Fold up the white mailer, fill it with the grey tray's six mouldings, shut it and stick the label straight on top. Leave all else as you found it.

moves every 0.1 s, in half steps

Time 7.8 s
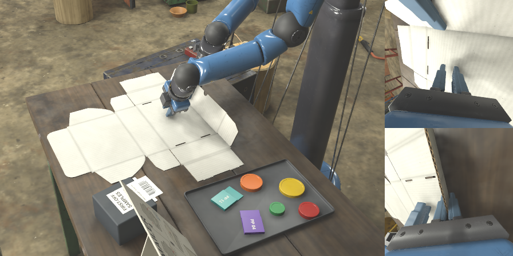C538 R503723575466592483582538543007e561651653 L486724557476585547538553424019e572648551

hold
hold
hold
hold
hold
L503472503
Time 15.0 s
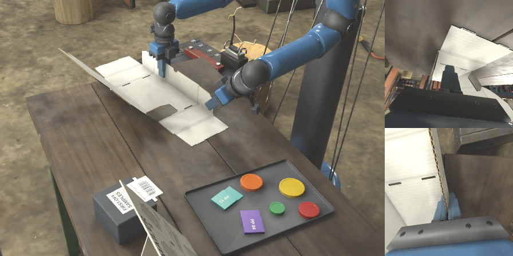C538 R480723608498600499577502564007e547649650 L518713549450576541436500423000e611650568

hold
hold
L497500497
hold
hold
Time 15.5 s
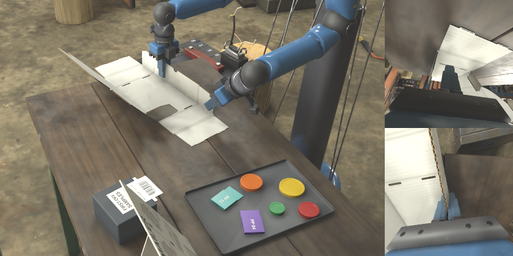C538 R480723608498600499577502564007e547649650 L517713549450576541436500423000e611650568

hold
L511462520500490500500
L525428541500480500500
L533452554500476500500
L532496558500478500500
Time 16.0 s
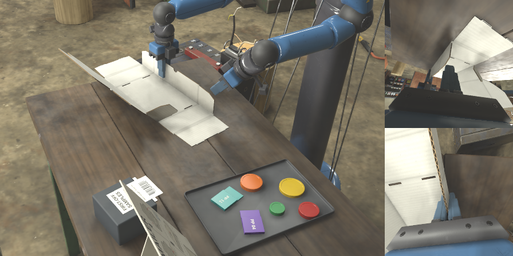C538 R480723608498600499577502564007e547649650 L523704558445577533448500414000e624646572

L518540550500486500500
L499566531500498500500
L468556503501518498500
L438530478503536499500
L419512471502546501500
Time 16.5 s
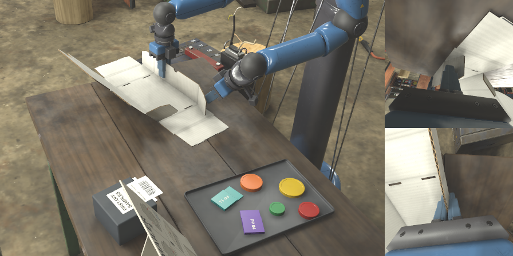C538 R480723608498600499577502564007e547649650 L515716561451577541436500423000e619648567

L412504479500546500500
L415498509498530499500
L426496544500514500500
L448498567500504500500
L470498577
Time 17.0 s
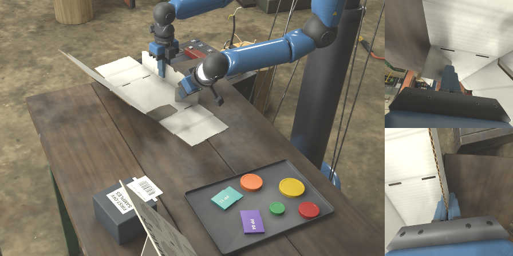C538 R480723608498600499577502564007e547649650 L497716568460577550422500437000e595651558

L492500573
L504498554
L504500499
L500500446
L510498413
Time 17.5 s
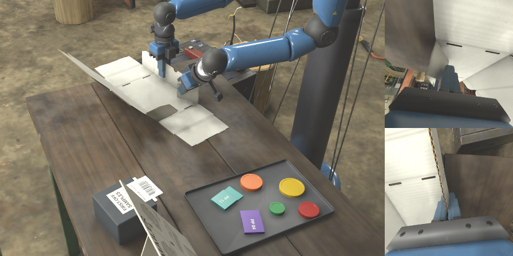C538 R480723608498600499577502564007e547649650 L496716571459577549423500437000e596651558

L528496402500500500520
L542492398
L547490395500500500540
L547492395500500500540
L542494394499500497540
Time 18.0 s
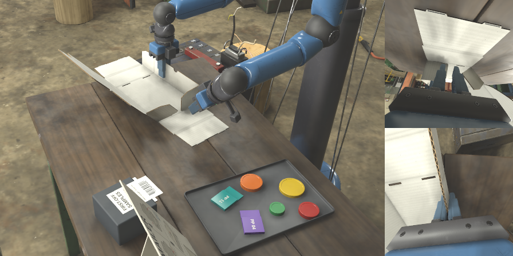C538 R480723608498600499577502564007e547649650 L507714545459576550423500436019e597651558

L521500391499500497540
L497506388498500499540
L482510383498500499540
L476510390501502498532
L482506431
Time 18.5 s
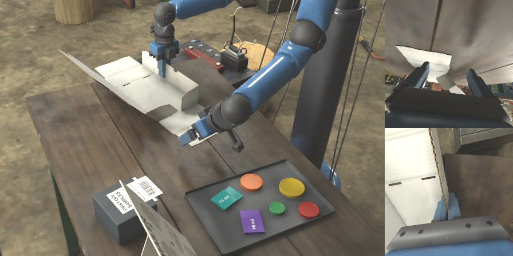C538 R480723608498600499577502564007e548649650 L506715513459576551422500437094e582649542

L494500477498500499500
L500500500
hold
L500502500
R501498503495498494500 L500518485
